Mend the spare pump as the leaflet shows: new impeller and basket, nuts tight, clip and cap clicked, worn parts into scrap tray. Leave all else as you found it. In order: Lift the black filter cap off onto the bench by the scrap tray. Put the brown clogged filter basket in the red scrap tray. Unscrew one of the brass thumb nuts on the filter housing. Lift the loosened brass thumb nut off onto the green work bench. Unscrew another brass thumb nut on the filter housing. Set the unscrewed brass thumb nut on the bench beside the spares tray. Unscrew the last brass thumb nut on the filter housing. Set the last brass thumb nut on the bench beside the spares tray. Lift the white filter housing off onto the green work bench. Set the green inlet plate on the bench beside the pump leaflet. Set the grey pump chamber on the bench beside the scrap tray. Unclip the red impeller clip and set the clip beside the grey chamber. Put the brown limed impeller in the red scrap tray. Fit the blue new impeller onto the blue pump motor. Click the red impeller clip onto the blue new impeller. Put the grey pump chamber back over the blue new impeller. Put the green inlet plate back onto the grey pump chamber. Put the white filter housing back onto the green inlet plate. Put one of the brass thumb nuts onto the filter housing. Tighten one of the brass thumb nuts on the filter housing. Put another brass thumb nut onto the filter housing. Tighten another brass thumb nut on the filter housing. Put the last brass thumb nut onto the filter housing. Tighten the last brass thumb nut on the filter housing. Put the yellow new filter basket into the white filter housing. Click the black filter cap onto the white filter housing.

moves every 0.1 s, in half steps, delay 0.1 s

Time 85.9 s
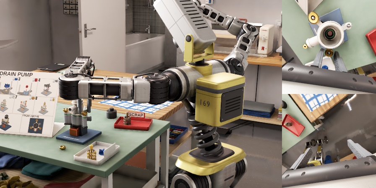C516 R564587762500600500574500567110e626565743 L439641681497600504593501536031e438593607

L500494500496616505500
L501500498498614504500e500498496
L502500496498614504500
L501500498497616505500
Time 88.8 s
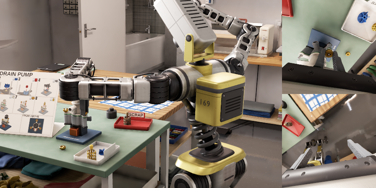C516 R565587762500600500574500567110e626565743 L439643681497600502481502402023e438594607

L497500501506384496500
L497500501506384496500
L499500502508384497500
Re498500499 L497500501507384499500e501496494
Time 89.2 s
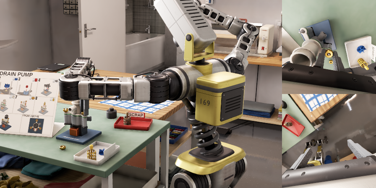C516 R565587762500600500574500567110e626565743 L439643681498600502563503422023e438594608

L497500501505384498500
L497500501505384498500
L497500501505384498500
L497500501505384498500
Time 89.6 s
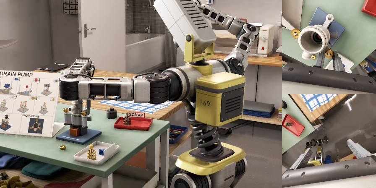C516 R565587762500600500574500567110e626565742 L439643681498600503600502499023e438594607

L497500501504386497500e501494498
L497500501504386495500
L497500501504410497500
L497500501503456499500
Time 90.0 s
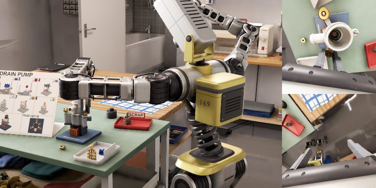C516 R565587762500600500574500567110e626565742 L439643681497600503566500576023e438593607

L497500501503488499510
L497500501503500499508
hold
hold
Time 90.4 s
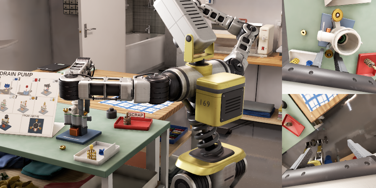C516 R564587762500600500574500567110e626565742 L438643681497600503549499587031e438593607

L502500501499526502500
L502500501496572503500
L502490501496604503500
L500476500496614503500
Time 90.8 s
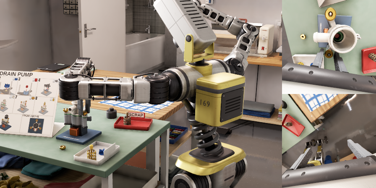C516 R564587762500600500574500567110e626565742 L439643681497600503570500572031e438594607

L500474500498616504500
L500486500498616504500
L501496498496614505500e500496500
L502500496496614505500
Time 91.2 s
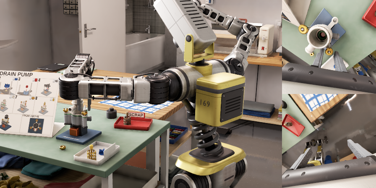C516 R564587762500600500574500567110e626565742 L439639681497600504600503493031e438593607

L502500496496616503500
L501502498496616503500
L499500502497614505500e501494503
L498500504497614505500
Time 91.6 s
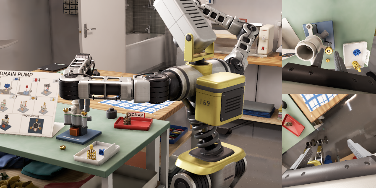C516 R564587762500600500574500567110e626565743 L439639680497600504559504419031e438593607

L499498502496616503500
L499500502496616503500
L500510500496616505500
L500524500496614505500
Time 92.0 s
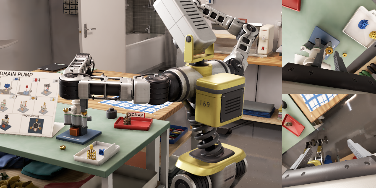C516 R564587762500600500574500567110e625565742 L439639681497600504476503403031e438593607

L500526500496614503500e499508497
L500516500498616504500e501498498
L498504499498590504500
L500500500499542502500
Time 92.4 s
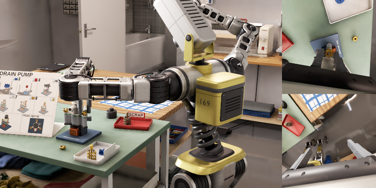C516 R564587762500600500574500567110e626565742 L439643681497600504410499456031e438594607

hold
hold
L500500500500500500500
hold
hold
